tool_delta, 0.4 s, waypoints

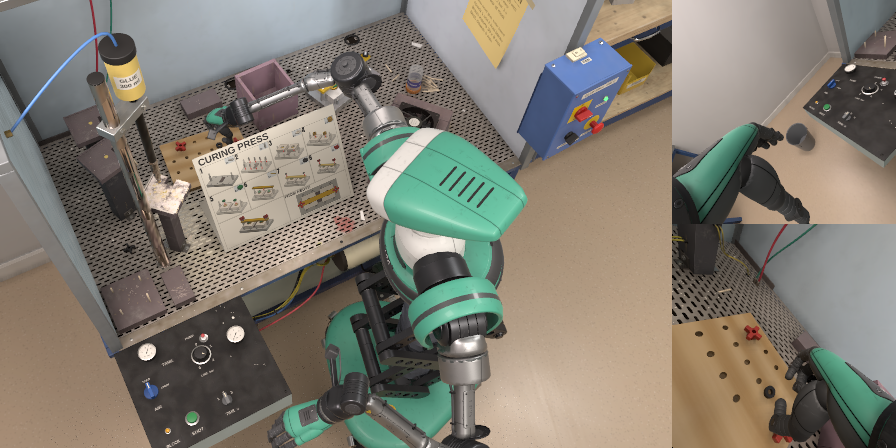R -293 1705 1329, 1 100 0, -75 1 66, 17, tips 17 25 107, 17 70 108, 7 44 74, -10 40 66, -22 39 60. L -22 1503 402, 0 100 0, 97 0 25, 96, tips 15 12 123, 21 -106 124, 4 -106 125, -13 -107 122, -28 -104 102. Base. Camera 1758, 3 86 52, 100 -4 0

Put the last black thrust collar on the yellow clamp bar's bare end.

R503503544499500500499t500500500i500500500m500500500r500500500l501500499 L500500500 B500500500
